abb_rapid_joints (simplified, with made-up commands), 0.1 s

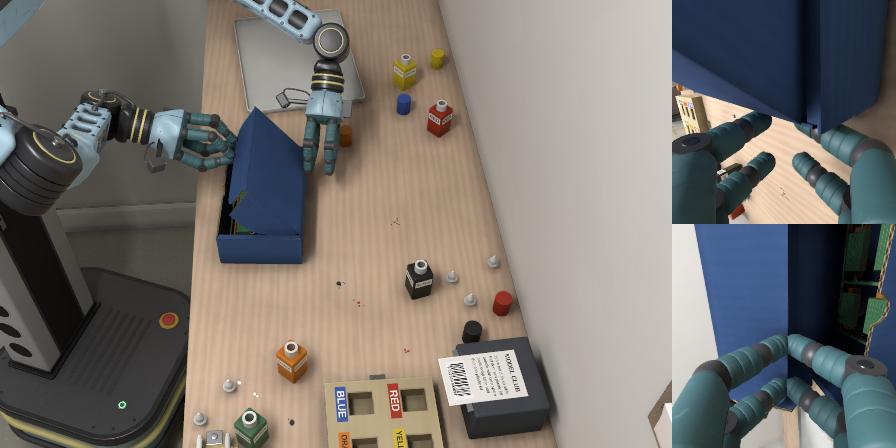R joints 52 2 -124 93 -26 -87 -64, 390 94 951, 90 28 -32, -30 -10 -95, 0, tips 19 -2 129, 19 8 130, -19 7 130, -19 -3 129. L joints 31 28 -38 53 94 -63 -93, 529 167 880, 13 -73 -67, -12 66 -74, 15, tips 19 14 131, 19 -17 131, -19 -14 131, -19 15 131. Torso joints 864. Base. Camera 869 -771 1903, -20 61 -77, 95 31 0
T_ROB_R: MoveAbsJ [51.7,2.0,-123.8,92.7,-25.8,-87.3,-64.5], v10, fine, tool0;
T_ROB_R: g_MoveTo 0.0;
T_ROB_R: Set_thumb [18.6,-2.4,129.2];
T_ROB_R: Set_index [18.6,8.0,130.0];
T_ROB_R: Set_middle [-18.6,7.4,129.5];
T_ROB_R: Set_ring [-18.6,-3.4,129.4];
T_ROB_L: MoveAbsJ [31.2,28.3,-38.1,52.5,94.5,-63.0,-92.5], v10, fine, tool0;
T_ROB_L: g_MoveTo 14.8;
T_ROB_L: Set_thumb [18.6,14.4,131.0];
T_ROB_L: Set_index [18.6,-16.6,131.5];
T_ROB_L: Set_middle [-18.6,-14.3,131.0];
T_ROB_L: Set_ring [-18.6,14.5,131.2];
Set_torso [863.6];
Set_base [0.0,0.0,0.0];

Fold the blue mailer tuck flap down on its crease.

T_ROB_R: MoveAbsJ [51.8,1.9,-123.6,91.8,-25.5,-86.2,-64.3], v40, fine, tool0;
T_ROB_R: Set_thumb [18.6,0.8,128.1];
T_ROB_R: Set_index [18.6,0.0,127.0];
T_ROB_R: Set_middle [-18.6,-0.6,126.5];
T_ROB_R: Set_ring [-18.6,2.8,126.3];
T_ROB_L: MoveAbsJ [31.1,28.3,-38.1,52.7,94.5,-63.0,-92.5], v10, fine, tool0;
T_ROB_L: g_MoveTo 17.1;
T_ROB_L: Set_thumb [18.6,14.5,131.6];
T_ROB_L: Set_index [18.6,-18.6,132.5];
T_ROB_L: Set_middle [-18.6,-14.6,131.4];
T_ROB_L: Set_ring [-18.6,14.3,131.4];
Set_base [-0.1,-0.2,0.0];
